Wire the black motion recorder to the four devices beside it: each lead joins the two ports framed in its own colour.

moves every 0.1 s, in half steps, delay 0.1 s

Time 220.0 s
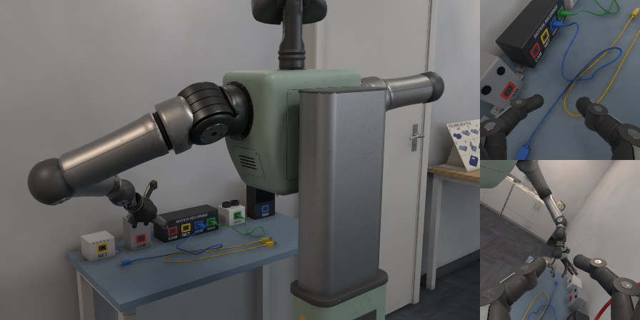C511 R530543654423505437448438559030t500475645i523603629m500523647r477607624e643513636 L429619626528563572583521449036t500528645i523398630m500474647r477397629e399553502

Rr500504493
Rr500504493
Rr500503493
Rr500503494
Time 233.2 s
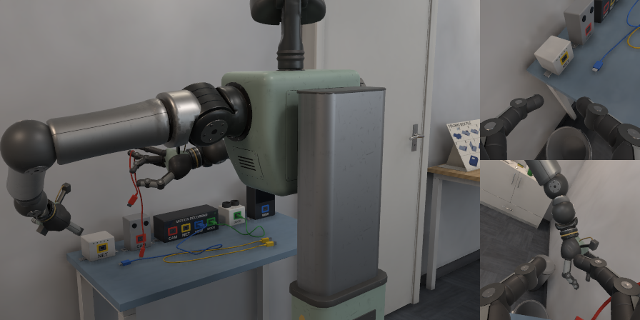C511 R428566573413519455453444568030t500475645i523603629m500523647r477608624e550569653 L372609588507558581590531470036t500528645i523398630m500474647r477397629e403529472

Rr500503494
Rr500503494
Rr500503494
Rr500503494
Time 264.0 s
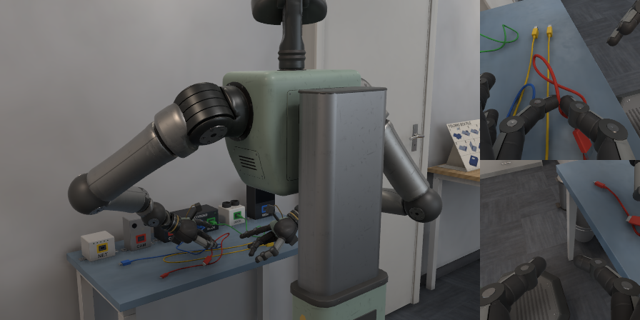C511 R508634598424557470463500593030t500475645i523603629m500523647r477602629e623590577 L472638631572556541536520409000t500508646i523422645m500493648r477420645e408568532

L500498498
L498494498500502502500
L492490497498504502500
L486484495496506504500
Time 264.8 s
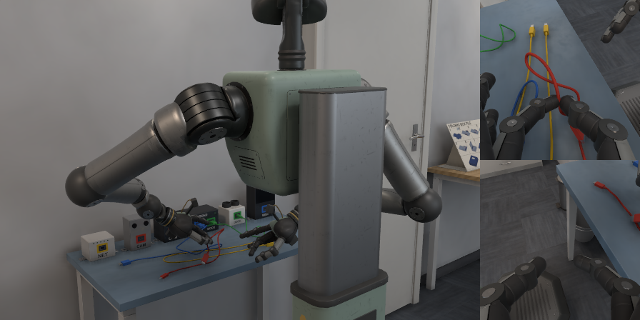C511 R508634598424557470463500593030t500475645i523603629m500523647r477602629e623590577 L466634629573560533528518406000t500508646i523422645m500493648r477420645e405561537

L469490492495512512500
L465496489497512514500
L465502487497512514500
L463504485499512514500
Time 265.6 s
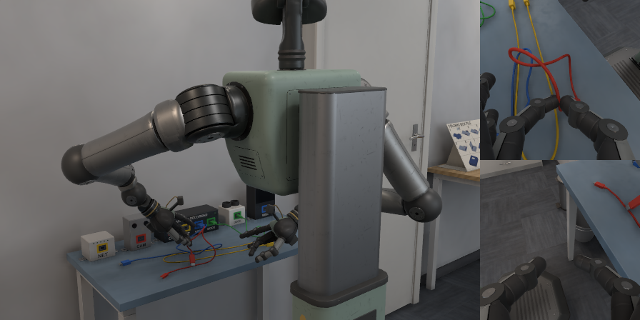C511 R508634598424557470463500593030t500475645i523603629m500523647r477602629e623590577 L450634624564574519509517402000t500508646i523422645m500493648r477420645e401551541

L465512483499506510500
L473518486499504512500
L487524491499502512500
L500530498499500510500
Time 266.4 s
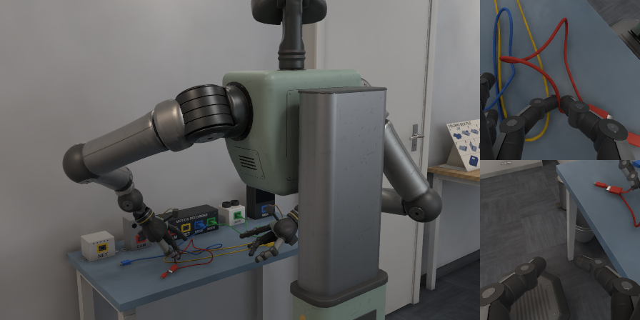C511 R508634598424557470463500593030t500475645i523603629m500523647r477602629e623590577 L444644622555582516503517402000t500508646i523422645m500493648r477420645e403552544

L508504503502500500500
hold
hold
L498494498
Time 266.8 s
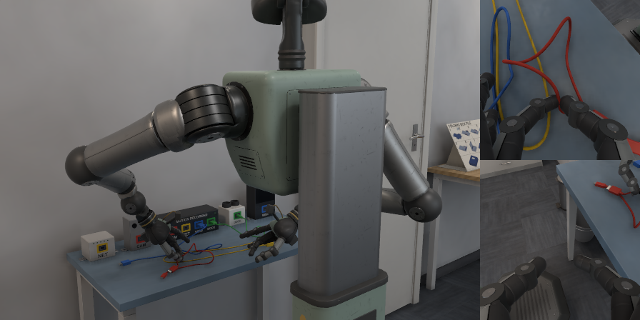C511 R508634598424557470463500593030t500475645i523603629m500523647r477602629e623590577 L445645623555582517504518402000t500508646i523422645m500493648r477420645e403553544

L496492498
L490486499
L484478499500502500500
L476474500
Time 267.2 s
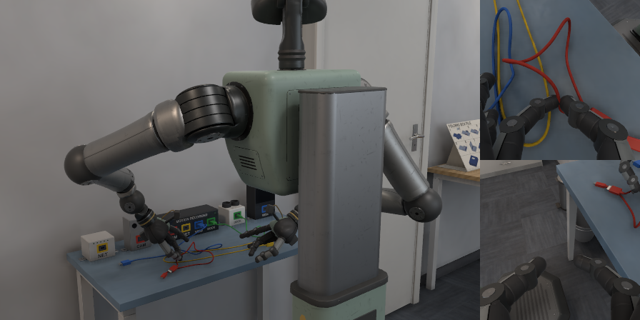C511 R508634598424557470463500593030t500475645i523603629m500523647r477602629e623590577 L444643623555582517503518402000t500508646i523422645m500493648r477420645e402551543

L472474498
L466478497
L462482495
L460490493e493480508
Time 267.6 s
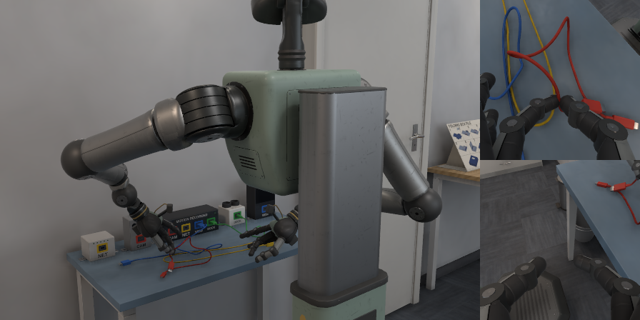C511 R508634598424557470463500593030t500475645i523603629m500523647r477602629e623590577 L437639623555582516503518402000t500508646i523422645m500493648r477420645e401548543

L458496493
L459504491500500500500
L463514487
L467522487
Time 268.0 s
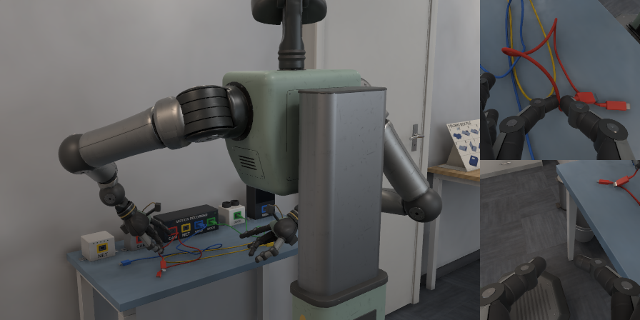C511 R508634598424557470463500593030t500475645i523603629m500523647r477602629e623590577 L428639621556582516503517402000t500508646i523422645m500493648r477420645e400546543

L475526488
L488526493
L500524496
L506518498
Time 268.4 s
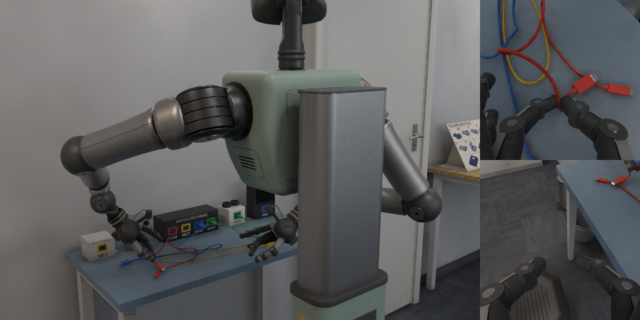C511 R508634598424557470463500593030t500475645i523603629m500523647r477602629e623590577 L423644619556582516503518402000t500508646i523422645m500493648r477420645e402548545

L506510500
L504504500
hold
hold
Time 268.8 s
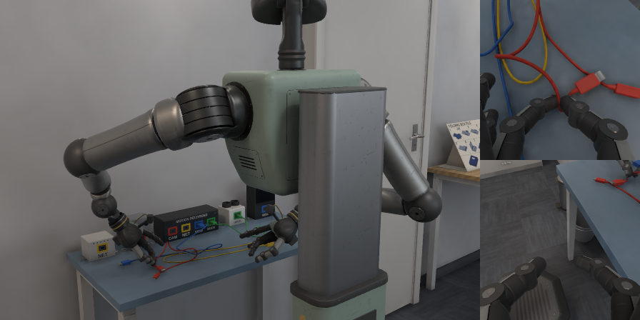C511 R508634598424557470463500593030t500475645i523603629m500523647r477602629e623590577 L424647619555582516503517402000t500508646i523422645m500493648r477420645e402549545

hold
Lt500489495m500518492r500500499
Lt500495497i500495498m500510495r500495497
Lt500509499i500484491m500494498r500485491
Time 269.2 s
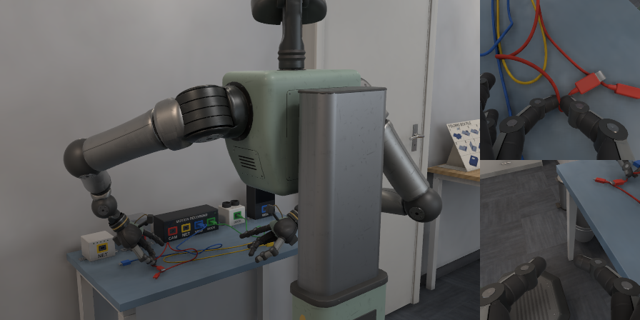C511 R508634598424557470463500593030t500475645i523603629m500523647r477602629e623590577 L424647619555582516503517402000t500508646i523422645m500493648r477420644e402549545

Lt500519499i500482489m500481499r500482489
Lt500521499i500481487m500478499r500484488
Lt500517500r500491493
Lt500509500i500493494m500492500
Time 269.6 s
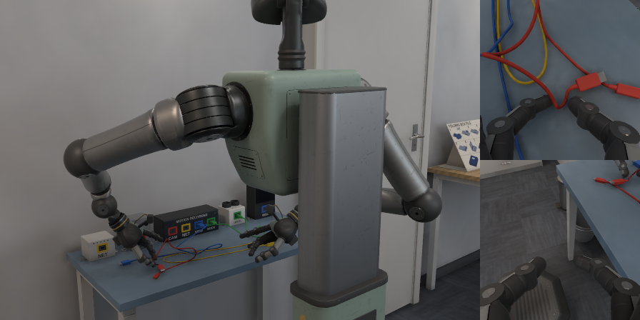C511 R508634598424557470463500593030t500475645i523603629m500523647r477602629e623590577 L424647619555582516503517402030t500524645i523402633m500476647r477402633e402549545

Lt500503500r500496496
hold
Lr500497498
Lr500496496
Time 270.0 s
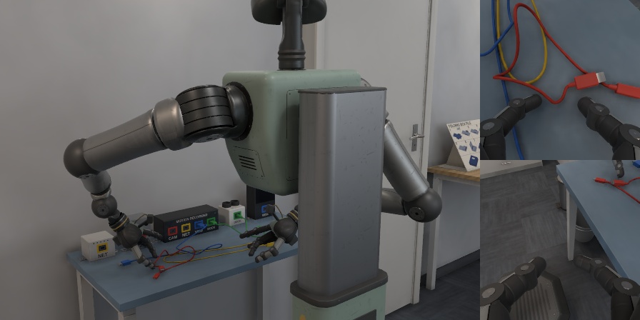C511 R508634598424557470463500593030t500475645i523603629m500523647r477602629e623590577 L424647619555582516503517402040t500530645i523398629m500472647r477401632e402549545

Lr500496497
hold
L500492498
L500482498r500501501
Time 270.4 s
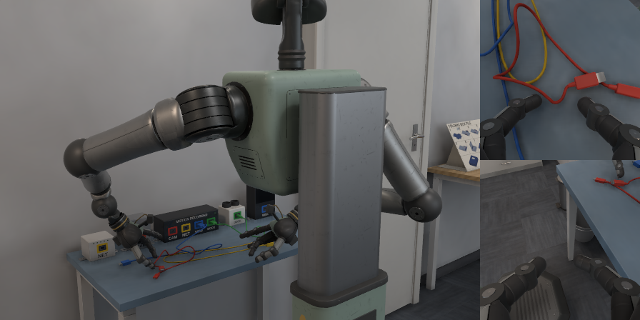C511 R508634598424557470463500593030t500475645i523603629m500523647r477602629e623590577 L424647619555582516503517402040t500529645i523398629m500472647r477397629e402549545

L500468498r500499499
L498454496r500499499
L493440489500494498500
L489428481500486494500
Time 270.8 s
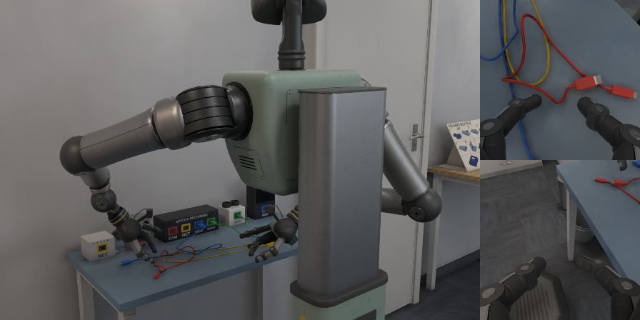C511 R508634598424557470463500593030t500475645i523603629m500523647r477602629e623590577 L424639619555582516503518402040t500529645i523398629m500472647r477398630e399545541

L482428473501474490500
L480434468501466488500
L480444466501462488500
L484456471499462488500e490488415
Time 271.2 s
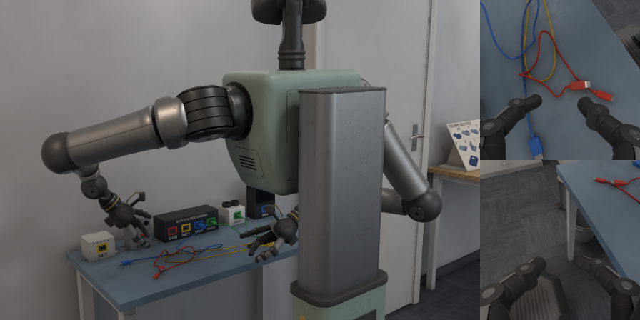C511 R508634598424557470463500593030t500475645i523603629m500523647r477602629e623590577 L420624614556578529525517405040t500529645i523398629m500472647r477399630e394542522

L488468477497464490500
L491476481495466490500
L495484486495472492500
L495490488496476494500
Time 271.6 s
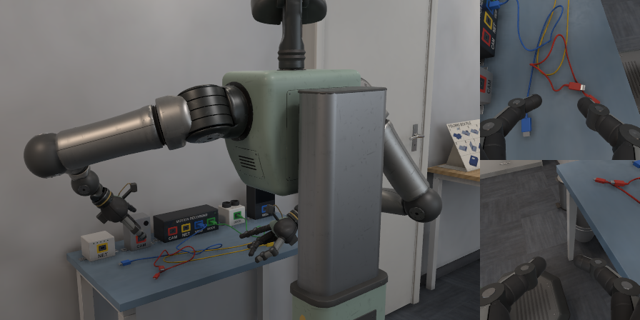C511 R508634598424557470463500593030t500475645i523603629m500523647r477602629e623590578 L417618609552575541550512414040t500529645i523398629m500472647r477399630e394540509

L497494492498484496500
L498498494498490496500
hold
L504498498500498500500
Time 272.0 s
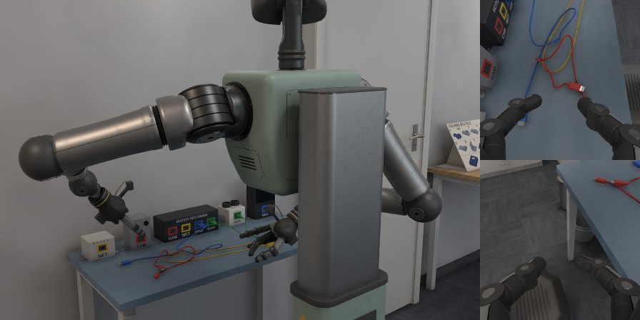C511 R508634598424557470463500593030t500475645i523603629m500523647r477602629e623590578 L416617608550574545560508420040t500529645i523398629m500472647r477399630e394541505

hold
L502498498
hold
Lt500506502m500495502
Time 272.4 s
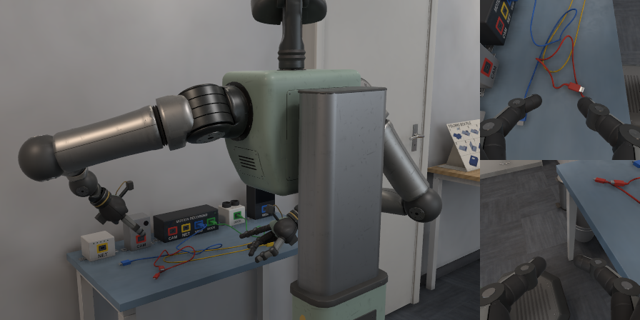C511 R508634598424557470463500593030t500475645i523603629m500523647r477602629e623590577 L416617608550574545560509420040t500529645i523398629m500471647r477399630e394540505

Lt500520505m500481504
Lt500535503m500465502
Lt500539499m500461498
Lm500472496
Lt500518495
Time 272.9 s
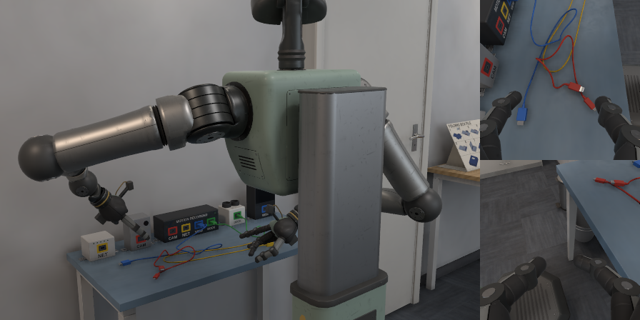C511 R508634598424557470463500593030t500475645i523603629m500523647r477602629e623590577 L416617608550574545560509420110t500563649i523398629m500435649r477399630e394540505

Lt500509497
hold
Rt500499500m500502500 Lt500501499m500500499
R497496508t500495500m500505500 L500500500504506504500t500496500m500504500
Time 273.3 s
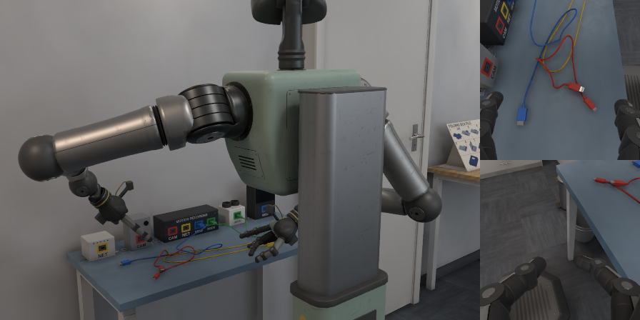C511 R508634598424557470463500593030t500475645i523603629m500523647r477602629e623590577 L416617608550574545560509420126t500575645i523398629m500427647r477399630e394540505

R493494517498502500500t500492500m500508500 L500504504507514511500t500493500m500508500
R488490531496504498500 L497508508513526519500t500491500m500510500
R481486545494506498500 L493510510518536525500t500490499m500510499
R476486550494508498500t500498500 L491512509520542530500t500491499m500510499
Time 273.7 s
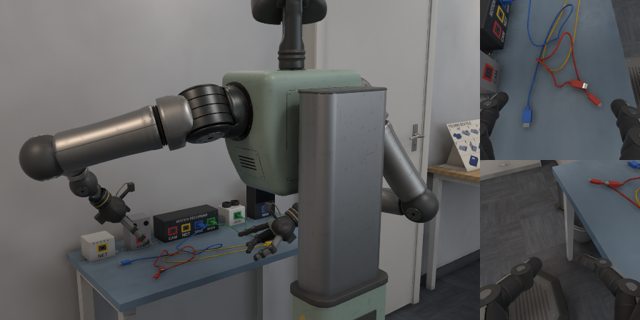C511 R506632603424557470465502594044t500469645i523603629m500530647r477602629e620593584 L415619609549576544546520414112t500566646i523398629m500436647r477399630e394540508

R476484552494508498500e485506565 L491514509520544530500t500493499m500510500
R476482550492506497500e487502569 L493514510520544530500t500494500m500511500
R478484552492506499500e478506558 L493514510518544529500t500494500m500512500
R476484550494508500500 L493512510518546529500t500493500m500512496
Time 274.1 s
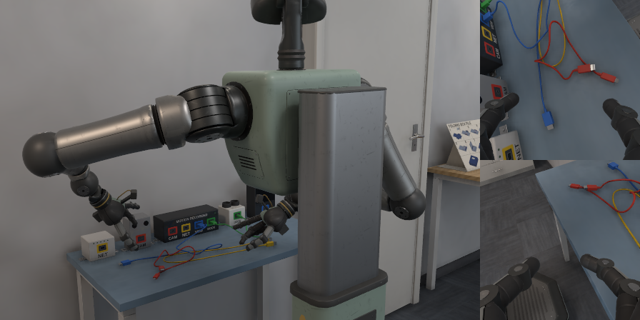C511 R500629615423557471470508595046t500468645i523603629m500531647r477602629e616594597 L413622611545580540510540409091t500558645i523398629m500449646r477399630e393539514

R476482552494508498500e478502556 L491514509518548527500t500492500m500512492
R476482550494506498500e485492567 L491514509518546527500t500491500m500511488
R476484550494506498500e481492561 L491514509518546527500t500491499m500510488
R476484550494508498500 L493512510516548525500t500491495m500510491
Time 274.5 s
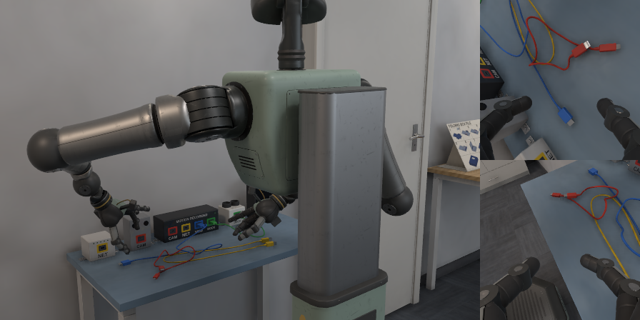C511 R494626626423557472475513596046t500468645i523603629m500531647r477602629e611594609 L410626613542584535470549418067t500550645i523398629m500465637r477399630e393538520

R476482552494508500500 L493512508516550525500t500491492m500510496
R476482552494508500500e476490554 L493514510516550525500t500491489m500503499
R476482550494506498500e479484561 L491514509516548523500t500491487m500503500e501486536
R478484550494506498500e472488550 L491512509514548523500t500490491m500503500
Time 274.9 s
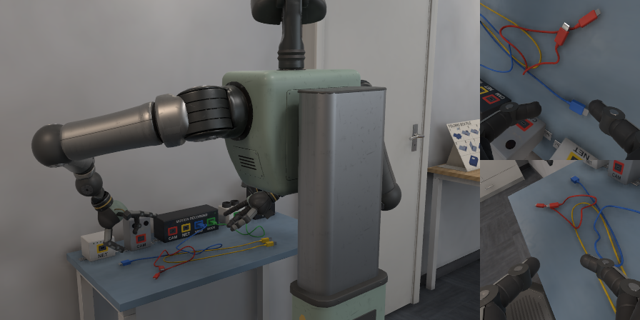C511 R488622637422557474481518596046t500468645i523603629m500531647r477602629e606592620 L408629615538587531434549443046t500538636i523398629m500474631r477399630e393536526

R476484550492508497500e465494539 L491512509514550523500t500491495m500503500
R476484550492508497500 L493514510514552523500t500493498
R476482548494508498500 L491514507512552521500t500504504m500503499r500499499
R481486539 L491514509512550521500t500496501m500500499r500498498
